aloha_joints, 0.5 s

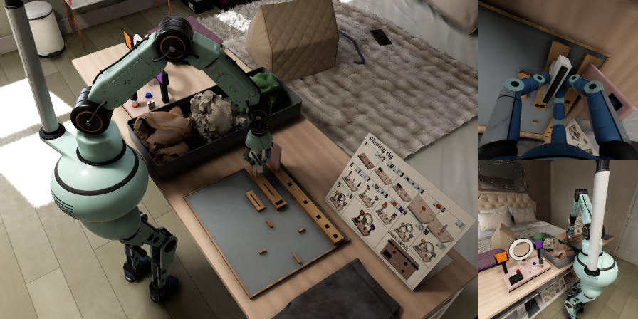R joints 51 40 98 8 38 -26, 324 -415 904, 2 0 -100, 86 -51 2, 13, tips 0 -23 147, 10 6 146, -7 6 148. Torso joints 306. Base. Camera -570 -1036 2098, 53 42 -74, 62 -79 -1
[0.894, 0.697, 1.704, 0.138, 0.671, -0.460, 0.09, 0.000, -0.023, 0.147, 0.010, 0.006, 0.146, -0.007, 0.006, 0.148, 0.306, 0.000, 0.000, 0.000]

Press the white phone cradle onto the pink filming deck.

[0.901, 0.617, 1.698, 0.125, 0.757, -0.450, 0.07, 0.000, 0.001, 0.135, -0.015, -0.008, 0.128, 0.018, -0.010, 0.126, 0.306, 0.000, 0.000, 0.000]
